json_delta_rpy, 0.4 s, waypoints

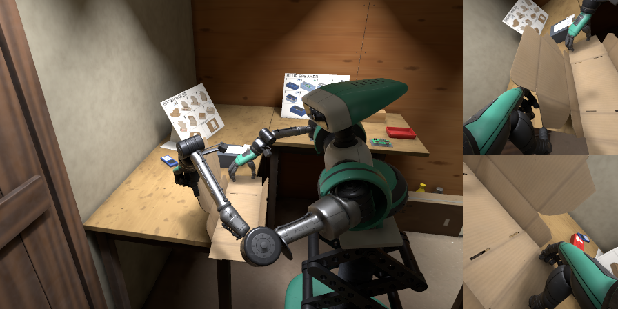R 465 -215 816, 2 -1 -100, 95 31 2, 74, tips 8 0 123, 21 88 125, 4 90 125, -12 91 122, -28 93 108. L 567 158 979, -8 12 -99, -53 84 14, 26, tips 16 -19 106, 16 -75 107, 6 -44 74, -10 -40 66, -22 -39 60. Base. Camera 262 979 1572, 18 -87 -46, -98 -20 -1

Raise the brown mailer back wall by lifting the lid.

{"right": {"position": {"x": -0.1, "y": -1.4, "z": -11.3}, "rotation": {"roll": 0.2, "pitch": 0.7, "yaw": -0.6}, "grip": 0.74, "thumb": {"thumb_x": 6.7, "thumb_y": 4.0, "thumb_z": 1.3}, "index": {"index_x": -0.3, "index_y": 1.8, "index_z": 0.0}, "middle": {"middle_x": -0.7, "middle_y": 0.1, "middle_z": 0.0}, "ring": {"ring_x": 0.0, "ring_y": 0.2, "ring_z": 0.0}, "little": {"little_x": 0.0, "little_y": 0.1, "little_z": 0.0}}, "left": {"position": {"x": 85.4, "y": -1.7, "z": -34.6}, "rotation": {"roll": 0.2, "pitch": -0.3, "yaw": 8.7}, "index": {"index_x": -0.2, "index_y": 0.2, "index_z": -0.1}, "middle": {"middle_x": 0.0, "middle_y": 0.0, "middle_z": 0.1}, "little": {"little_x": 0.2, "little_y": -0.1, "little_z": 0.0}}, "base": {"forward": 0.0, "left": 0.1, "turn_left": 0.0}}
